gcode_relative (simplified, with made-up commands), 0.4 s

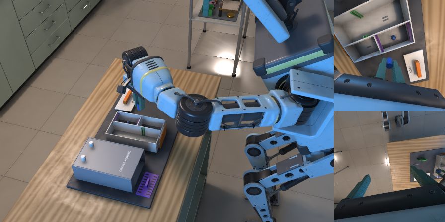R 406 -148 335, 0 0 -100, 0 100 0, 110. L 604 184 87, 0 1 -100, 80 -60 -1, 16. Base. Camera 306 1096 981, 15 -70 -70, -98 -20 -1

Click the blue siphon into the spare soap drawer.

T2 G91 G1 X16.3 Y23.2 Z9.4 A-0.1 B0.1 C15.4 S0.0
